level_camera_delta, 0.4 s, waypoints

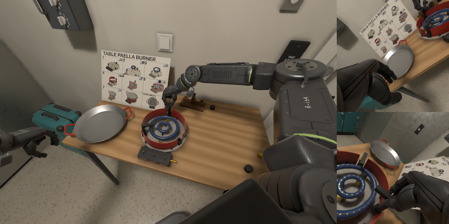R 3 437 476, -6 100 -3, -97 -5 22, 7, tips 13 29 105, 18 49 106, 3 48 106, -8 34 56, -18 33 50. L -385 386 209, 0 100 0, -14 0 -99, 29, tips 10 -19 104, 18 -60 106, 3 -60 105, -8 -34 55, -18 -33 50. Base. Head -26 46. Camera 558, 0 72 70, 100 0 0

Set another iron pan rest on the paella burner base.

R500520500500500500493t500517493i499491497m501490495l500500500 L500500500500500500499t500500500m500500500r500500500l501500499 B500500500 E500500
